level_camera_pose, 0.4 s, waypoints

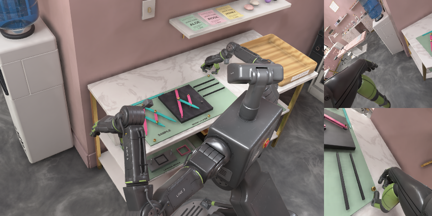R 372 1261 1644, 0 100 0, -96 0 29, 12, tips 18 28 106, 18 66 108, 6 44 74, -10 40 66, -21 39 60. L -112 932 805, 0 100 0, 78 0 -62, 96, tips 15 12 123, 21 -106 124, 4 -106 125, -13 -107 122, -28 -104 102. Base. Camera 1289, 5 69 72, 100 -7 0
R593815661500600500404500529012t500500500i500500500m500500500r500500500l500500500 L472733451500600500578500438096t500500500i500500500m500500500r500500500l500500500 B500500500

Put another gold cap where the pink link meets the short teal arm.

R593822660500600501404500529013i500499500
